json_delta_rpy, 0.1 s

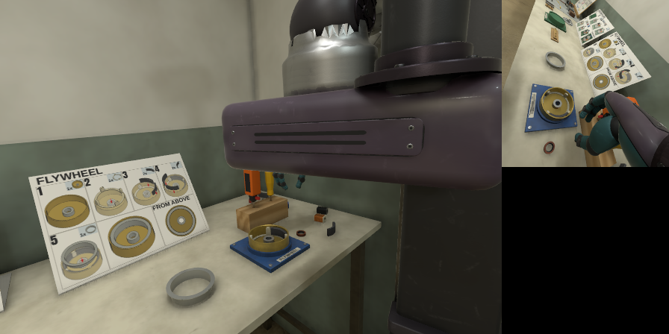R 264 -251 169, 4 1 -100, 71 70 4, 28, tips 15 25 124, 23 68 125, 6 68 125, -10 40 66, -21 40 59. Base. Camera -73 384 374, 60 -78 -20, -80 -60 -7

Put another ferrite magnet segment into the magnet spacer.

{"arm": {"position": {"x": -3.1, "y": -11.4, "z": 0.5}, "rotation": {"roll": 0.1, "pitch": 0.0, "yaw": -4.1}}}
